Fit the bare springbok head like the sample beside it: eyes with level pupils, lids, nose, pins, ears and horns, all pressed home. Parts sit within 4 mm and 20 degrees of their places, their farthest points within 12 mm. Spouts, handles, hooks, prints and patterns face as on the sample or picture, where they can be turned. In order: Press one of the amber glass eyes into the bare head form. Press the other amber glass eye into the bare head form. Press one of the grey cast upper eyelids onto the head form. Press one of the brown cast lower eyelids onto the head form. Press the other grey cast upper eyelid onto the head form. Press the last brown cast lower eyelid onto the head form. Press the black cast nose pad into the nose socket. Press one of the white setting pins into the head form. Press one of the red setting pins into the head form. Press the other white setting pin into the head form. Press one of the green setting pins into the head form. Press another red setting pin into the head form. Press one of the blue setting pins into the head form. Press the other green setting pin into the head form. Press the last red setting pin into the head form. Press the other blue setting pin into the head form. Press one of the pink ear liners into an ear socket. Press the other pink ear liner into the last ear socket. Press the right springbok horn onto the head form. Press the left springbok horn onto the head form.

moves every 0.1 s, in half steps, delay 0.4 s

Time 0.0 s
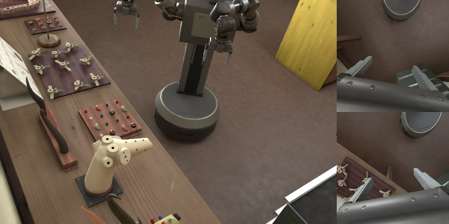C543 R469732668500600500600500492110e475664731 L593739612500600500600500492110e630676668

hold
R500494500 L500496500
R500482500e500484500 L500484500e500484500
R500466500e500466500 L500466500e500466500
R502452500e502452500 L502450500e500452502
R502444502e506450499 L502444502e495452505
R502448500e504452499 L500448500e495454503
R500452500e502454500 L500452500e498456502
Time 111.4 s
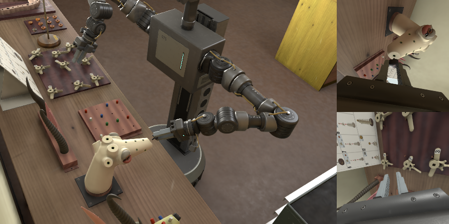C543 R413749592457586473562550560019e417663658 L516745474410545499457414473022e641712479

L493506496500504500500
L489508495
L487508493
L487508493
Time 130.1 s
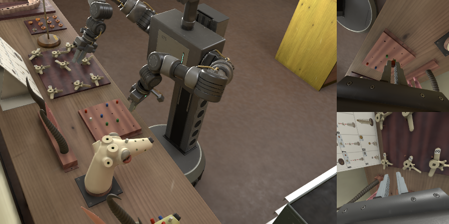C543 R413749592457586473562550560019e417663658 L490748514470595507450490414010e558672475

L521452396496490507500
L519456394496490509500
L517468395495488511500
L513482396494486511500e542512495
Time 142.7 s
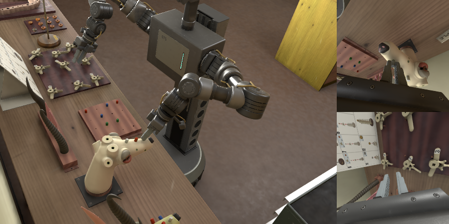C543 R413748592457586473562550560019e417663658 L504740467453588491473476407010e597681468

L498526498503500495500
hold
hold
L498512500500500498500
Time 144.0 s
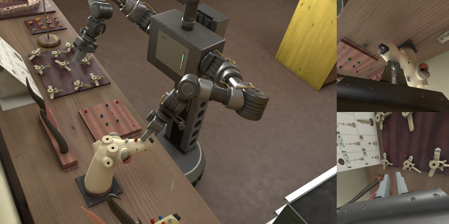C543 R413749592457586473562550560019e417663659 L504741466453588490473475407010e597682467

hold
hold
L504496499
L506486501
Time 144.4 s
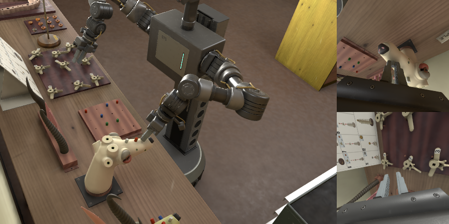C543 R413748592457586473562550560019e417663658 L504741466453588490474475407010e597682467

L508468512502502500500
L507448526505506497500e504468511
L497452549505512495503e487462513
L477476577508516493500e461466510
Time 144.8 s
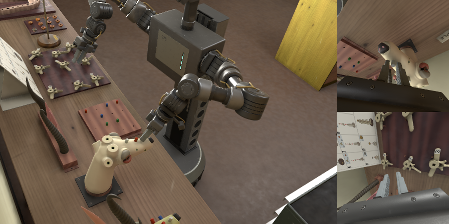C543 R413749592457586473562550560019e417663658 L504740467453588490474475407019e597682467

L460508596510518492500e441478505
L449528601510516494500
L448542597508512493500
L448548595507512495500
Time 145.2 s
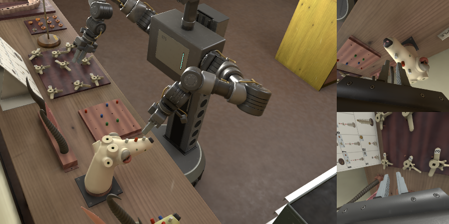C543 R413748592457586473562550560019e417663658 L505733470453588493471477407019e597677469

L449552591507512497500
L448558587507510497500
L448562585507510497500e410518511
L449564581507510497500
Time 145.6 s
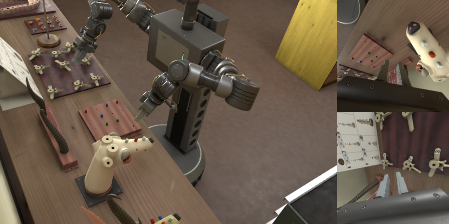C543 R413749592457586473562550560019e417663658 L496736490458591503459485410022e584674470

L452568579507512497500
L455574576507512497500
L458576569507512497500
L464578560507512495500
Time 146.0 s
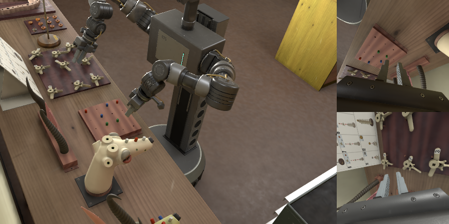C543 R413748592457586473562550560019e417663658 L485748508461591510453490413022e566677471

L471572547507512497500
L481560531507510497500e466546507
L492544517504506499500e483530502
L499526506504504501500e496516499
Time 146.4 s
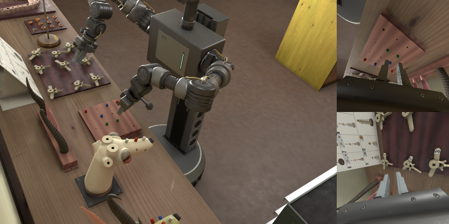C543 R413749592457586473562550560019e417663658 L476762523464592517445494416022e549685474

L500510502502502500500e500508498
hold
hold
hold
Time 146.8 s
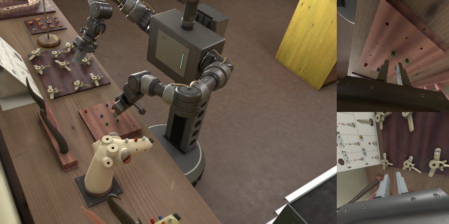C543 R413749592457586473562550560019e417663658 L472774529468592524440499420022e541694476

L502508498
L504518499
L504526499500502500500
L502526500
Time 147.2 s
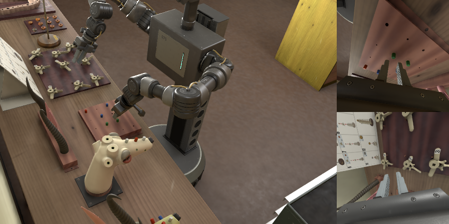C543 R413749592457586473562550560019e417663658 L472776530468591525439500421022e541695476

L502520500
L500512500
L500506500
hold
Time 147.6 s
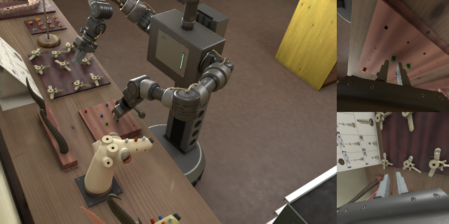C543 R413749592457586473562550560019e417663658 L472779530468591525439500421022e541698475

hold
L500500500500500500478
hold
hold
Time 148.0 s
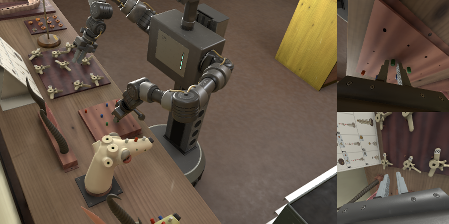C543 R413749592457586473562550560019e417663658 L472782530468591525439500421022e540700475

hold
L500496500
L500488500
L502474500
L502460500
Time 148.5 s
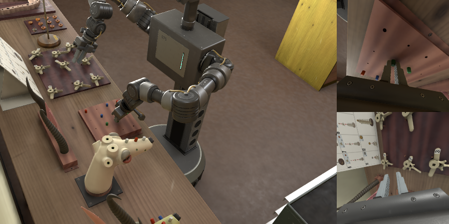C543 R413749592457586473562550560019e417663658 L472782530468591525439500421010e540700475

L504446499503500505500
L511434494513498513500e557478476
L525428487524498522500e595494458
L544420475529498527500
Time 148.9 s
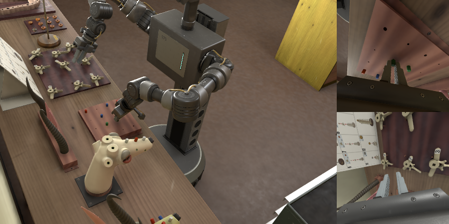C543 R413749592457586473562550560019e417663658 L472779530468591525439500421010e541698475

L560416462528498529500
L568418452527498528500
L570424442525500526500
L572430434523500524500
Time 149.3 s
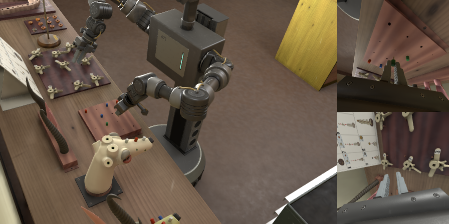C543 R413749592457586473562550560019e417663658 L474767529461587531439501420010e551694471

L572438426524500522500
L571446419524500522500e640526517
L569454411522500521500e628522522
L566460406522500521500
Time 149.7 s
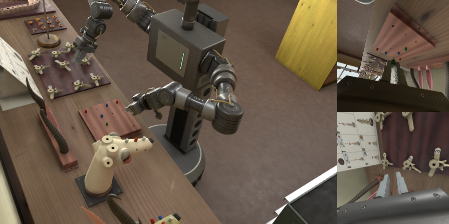C543 R413749592457586473562550560019e417663658 L487751520445571545440504420010e582698463

L560468403522500519500
L553476397522500519500
L548484392522500521500
L539494388524500522500
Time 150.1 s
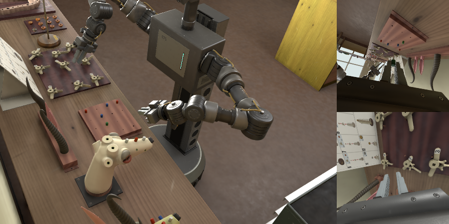C543 R413749592457586473562550560019e417663658 L501740504436554554439507421010e611703465

L531502386526500522500
L517510385525500524500
L505520384527500524500
L486530388529500527500
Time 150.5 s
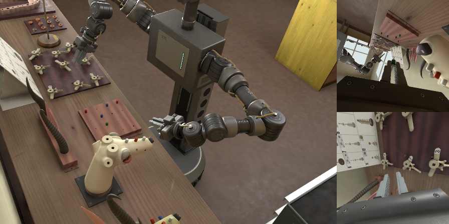C543 R413749592457586473562550560019e417663658 L512735484429536561438510422010e624708470

L470540397531500527500
L451548415530500529500
L438550437530500529500
L430544466533502528500
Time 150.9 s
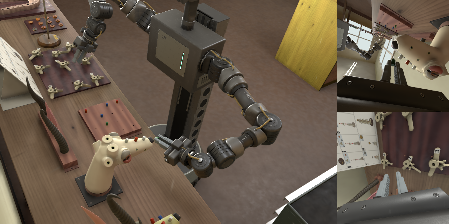C543 R413748592457586473562550560019e417663658 L517736461426513566436514425010e620715468

L429536488531502525500
L439524507526502522500
L453514516521502517500
L474504515512500511500
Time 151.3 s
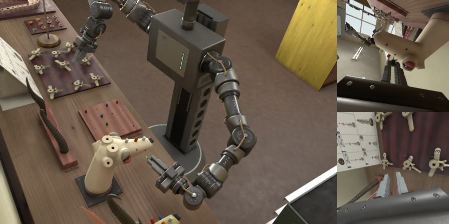C543 R413749592457586473562550560019e417663658 L512743444426489566433515427010e598734465

L488500510507500506500
hold
hold
hold
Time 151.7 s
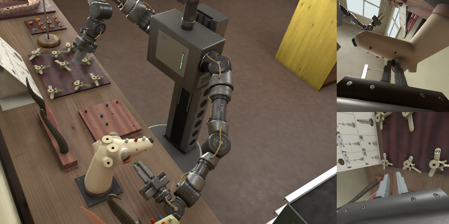C543 R413749592457586473562550560019e417663658 L499750442431464563429517432010e579747469

hold
hold
hold
hold
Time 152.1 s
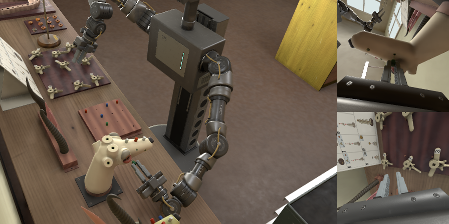C543 R413749592457586473562550560019e417663658 L497750443432460561429518432010e578749470

hold
L495502505
L492504508500498500500
L490504510
L490502510
L486500515
L481500520
L483498521
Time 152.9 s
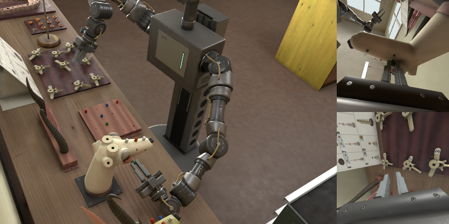C543 R413749592457586473562550560019e417663658 L496751444432460561429517432010e578750470

L485498519
L486498517
L485498519498504500500
hold
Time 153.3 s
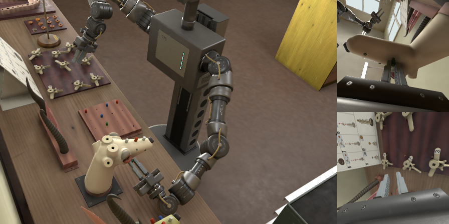C543 R413748592457586473562550560019e417663658 L494751447431460561429517431010e579751471

R497502505 L485498519
R496502507
hold
hold
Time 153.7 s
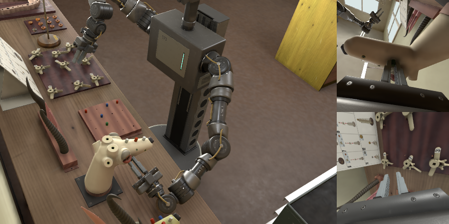C543 R414748591457586473562550560019e417663658 L493751448431460560430517431010e580751471

L492498510500502500500
L498500502500500500500
L500500500
R498500500 L500500500
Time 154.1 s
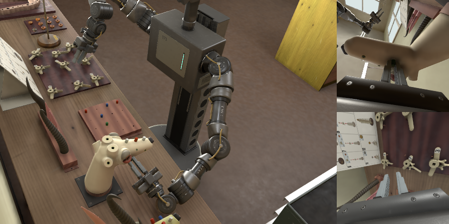C543 R414748591457586473562550560019e417663658 L493751448431460560429517431010e580751471

hold
R501500496 L500500500
hold
L500500498500498500510
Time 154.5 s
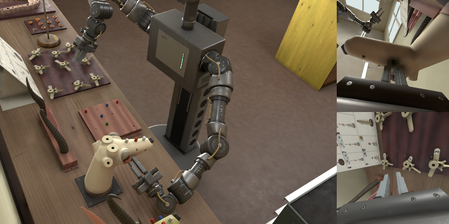C543 R413749592457586473562550560019e417663659 L493751448432459561429517431010e579751471

L500500498500498500509
hold
hold
R500500502 L502500498
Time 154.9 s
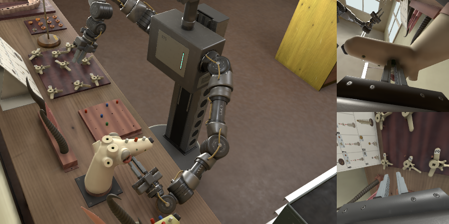C543 R413749592457586473563550560019e417663658 L493751448432459561429517431010e579751471

L510500490
L521498480497502497500
L530496474490500492500
L533484481483500484500
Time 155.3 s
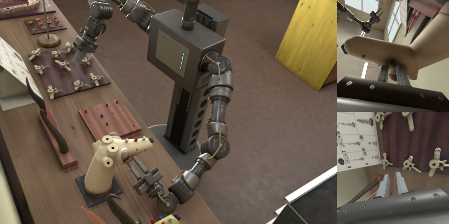C543 R413749592457586473562550560019e417663658 L493751447431459560430517431020e580751471

L535472498477498476500
L534456522471500473503
L534448542470498471500
L527444563470500471500
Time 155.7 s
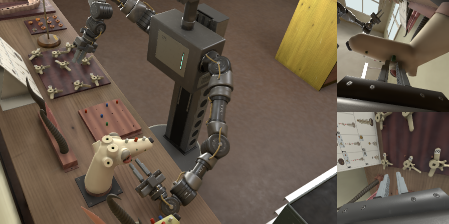C543 R413749592457586473562550560019e417663658 L497751444430463561430517431019e580749470

L521442582470500471500
L514448595472500471500
L508454604471500473500e565414510
L500464611473500474500e546432512
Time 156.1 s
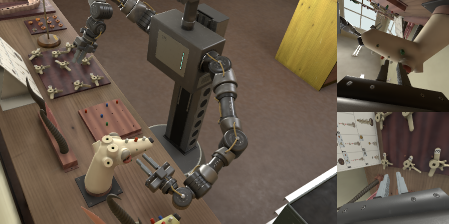C543 R413749592457586473562550560019e417663658 L503743447425486565433516427022e597734465

L491472615475500476500e528444510
L485484615475500476500
L478490616477502476500
L475500615477502476500
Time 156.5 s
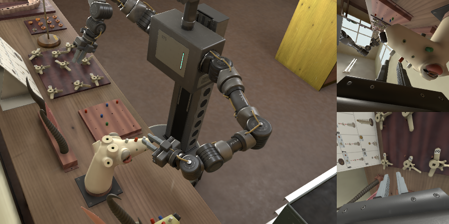C543 R413749592457586473562550560019e417663658 L506733464425513565437514424022e614716466

L471510612478502479500
L467518612478502479500
L464524609480502479500
L460530608480500481500e402458489
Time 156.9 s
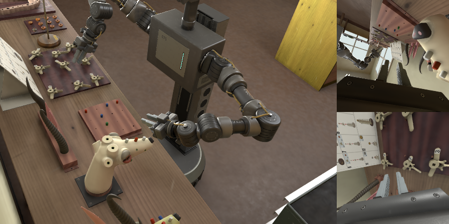C543 R413749592457586473562550560019e417663658 L503729487429536560439511422022e617706467

L457536603482500482500e387458493
L457544601482502482500e373456501
L456550597482502480500
L455554592480502481500
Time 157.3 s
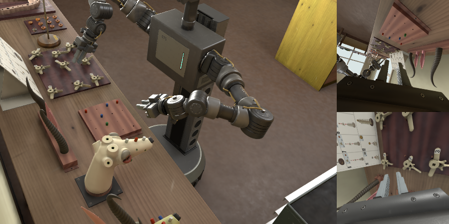C543 R413749592457586473562550560019e417663658 L497732509436555554440509421022e605701464

L456560589480500481500
L454566588480502479500
L453568582480502479500e345478564
L454574578480502479500e347484583
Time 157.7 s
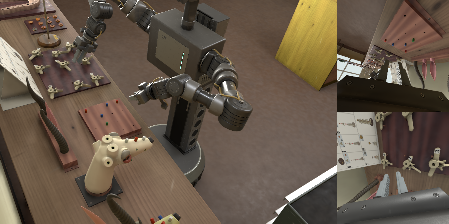C543 R413749592457586473562550560019e417663658 L488741529445569547440506420022e580692464

L455580574478500477500e352490594
L459580567477500476500
L463578555475502474500
L473566539478502477500
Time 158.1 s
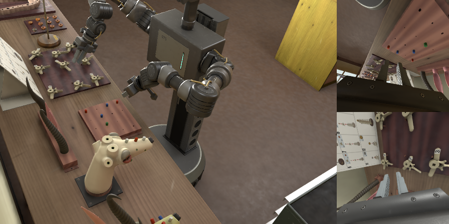C543 R413749592457586473562550560019e417663658 L479753546456582537440504420022e549687473

L485548523482502482500
L494530509487500487500
L498514502
L500506500497500497500
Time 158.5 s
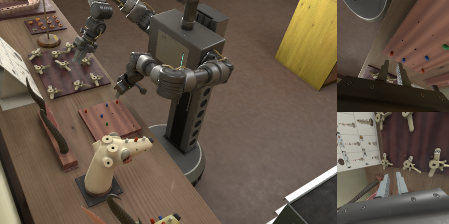C543 R413749592457586473562550560019e417663658 L470769559470593524440501420022e522686493

hold
hold
hold
L502508500
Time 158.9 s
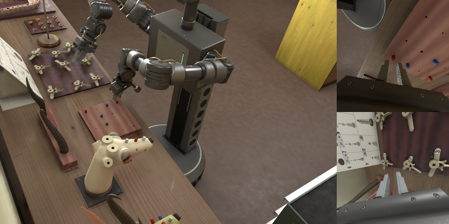C543 R413749592457586473562550560019e417663658 L468776563480597515439500421022e512688503

L502516498
L502524498502502500500
L502526500
L502520500
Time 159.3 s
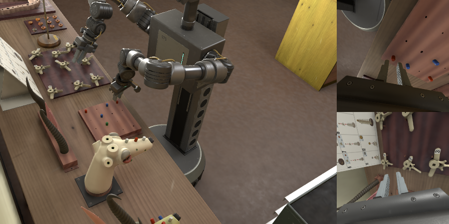C543 R413749592457586473562550560019e417663658 L468777562481597514439499421022e512688504

L502512500
hold
L500502500
hold
